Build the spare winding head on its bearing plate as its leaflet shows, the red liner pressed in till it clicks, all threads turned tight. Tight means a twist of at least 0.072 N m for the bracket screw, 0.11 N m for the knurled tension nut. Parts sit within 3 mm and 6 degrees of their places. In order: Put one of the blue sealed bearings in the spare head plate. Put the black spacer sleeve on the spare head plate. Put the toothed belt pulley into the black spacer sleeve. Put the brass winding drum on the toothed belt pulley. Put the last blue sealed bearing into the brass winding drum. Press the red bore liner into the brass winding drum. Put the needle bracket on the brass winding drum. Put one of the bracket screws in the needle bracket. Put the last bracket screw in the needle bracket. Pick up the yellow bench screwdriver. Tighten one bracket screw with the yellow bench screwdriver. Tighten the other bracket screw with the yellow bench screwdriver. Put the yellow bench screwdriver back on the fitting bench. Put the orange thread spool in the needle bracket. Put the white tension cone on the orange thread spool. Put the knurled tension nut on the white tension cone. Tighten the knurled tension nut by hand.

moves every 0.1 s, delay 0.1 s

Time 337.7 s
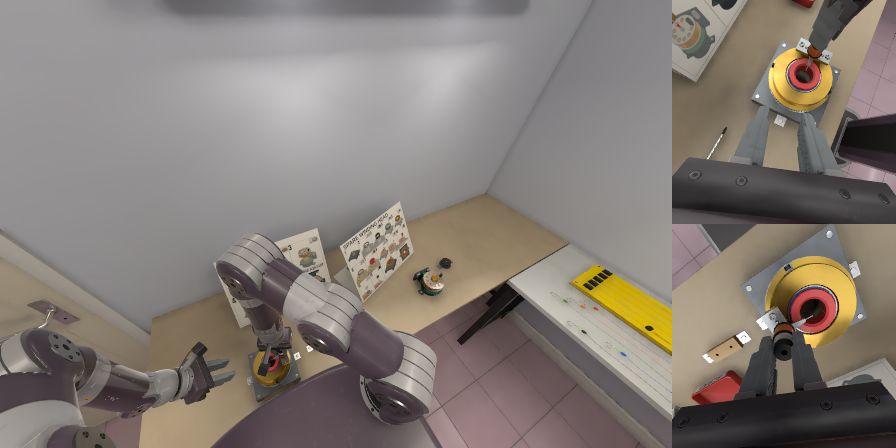C544 R454706313499600500401499512021e463579309 L418695298544581540568500426034e403580267

R500499501500557501500
R501499501500558501500
R501499501499558501500
R501499501499557501500
R502499500500557500500
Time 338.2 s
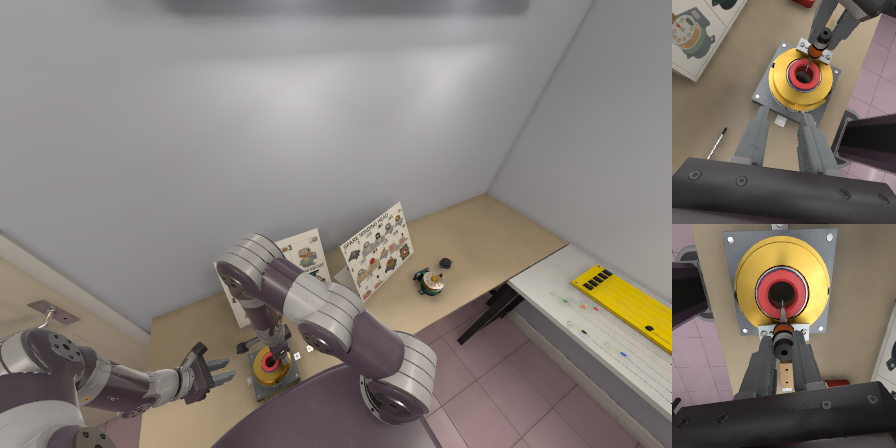C544 R454706313499600500461500592021e463579309 L418695298544581540568500426034e403580267

R502499500500557500500
R502500500500555500500
R502500499500537500500
hold
R502500499500502500500
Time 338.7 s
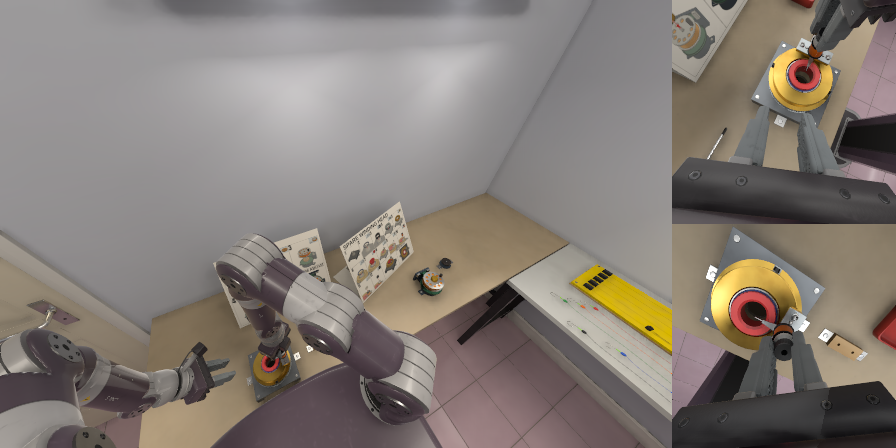C544 R453706313499600501543500590021e463579308 L418695298543581540568500426034e403580267

hold
R502500499500500500510
R502500499500499500507
hold
hold
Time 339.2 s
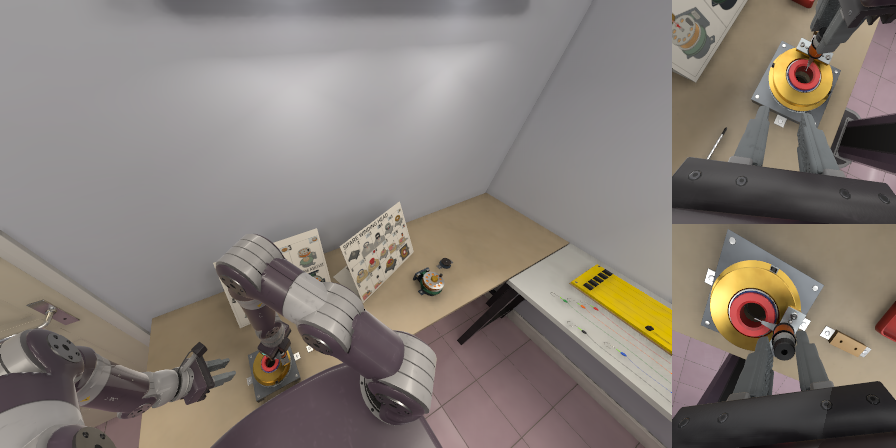C544 R454706313499600501543500590028e463579308 L418695298543581540568500426034e403580267

R501499500500498500500
R502499500500479500500
R503499499500457500500
R503499499500445500500
R502499500501443500500
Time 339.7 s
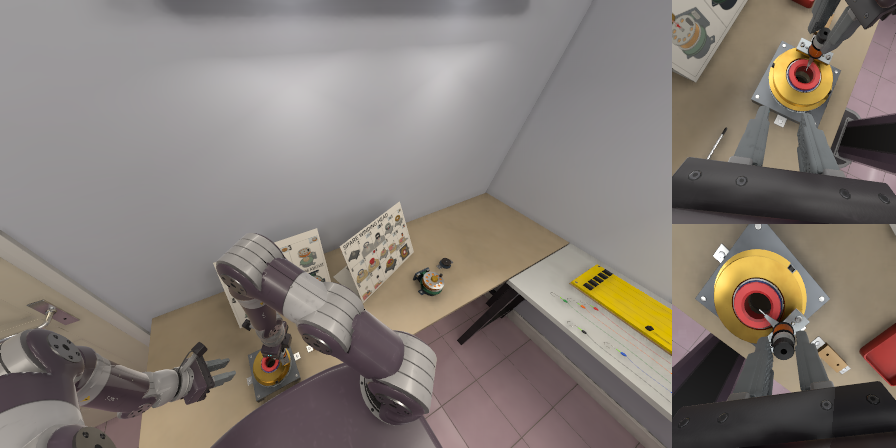C544 R454706313499600500493500600028e463579308 L418695298544581540568500426034e403580267

R501499500501442500500
R501500500501443500500
R501500500501443499500
R501499500501443499500
R501499499500443499500
